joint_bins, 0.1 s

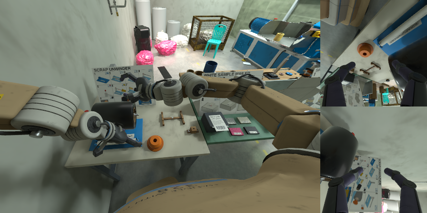R joints 70 33 -75 120 -22 -49 106, 501 -18 336, 75 59 -28, 40 -6 92, 51, tips 0 -34 146, 0 34 146. L joints 113 7 -116 119 -44 -12 52, 345 13 187, 23 -35 -91, 84 55 0, 89, tips 0 53 146, 0 -53 146. Torso joints 554. Base. Head -21 47. Camera 93 -29 623, 63 -24 -74, -36 -93 0

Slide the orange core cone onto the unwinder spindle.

129 128 128 128 126 128 130 103 128 128 128 128 128 128 111 128 121 119 146 117 102 182 128 128 128 128 128 128 129 128 128 128 128 128
